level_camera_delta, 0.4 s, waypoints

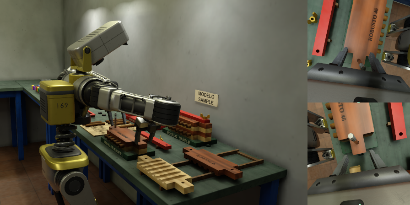R -32 444 1347, -20 92 33, 85 0 53, 64. L -176 434 1596, 24 89 -39, -85 0 -53, 64. Base. Camera 1400, 1 19 98, 100 -3 0

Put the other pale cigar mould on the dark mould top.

R563505374500500500504 L590481379503500503504 B500500500
